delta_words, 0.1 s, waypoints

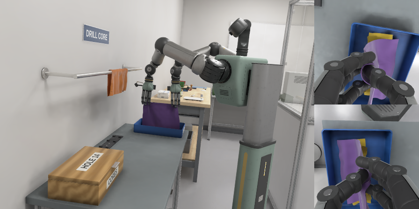R 153 324 1885, 7 99 -8, -10 -7 -99, 0, tips 0 -6 145, 23 -6 143, 0 9 150, -23 -3 144. L -54 327 1905, -6 99 -8, 10 9 99, 0, tips 0 4 144, 23 3 144, 0 -11 149, -23 7 143. Base. Camera 534, 1 17 98, 100 -7 0

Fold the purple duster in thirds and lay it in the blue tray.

R right 2 down 14 away 17 tipnear 1 cw 1t500512494i500500500m500485494r500499500 L right 2 down 16 away 17 cw 1t500488494i500499500m500514494r500500500 B500500500
